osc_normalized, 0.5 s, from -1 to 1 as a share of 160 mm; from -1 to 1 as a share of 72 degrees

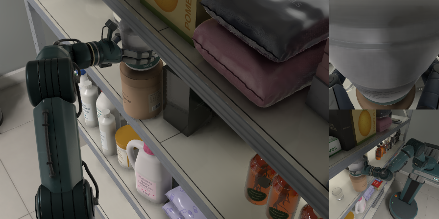R 517 -450 224, 0 -97 -23, -100 0 0, 86, tips 0 -51 122, 10 49 123, -10 49 123. Camera -379 59 1034, 59 -38 -71, -55 -84 0

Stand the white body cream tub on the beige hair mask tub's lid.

[0.000, -0.001, -0.072, 0.000, 0.000, 0.000, -0.35, 0.000, 0.000, 0.000, 0.000, 0.000, 0.000, 0.000, 0.000, 0.000]
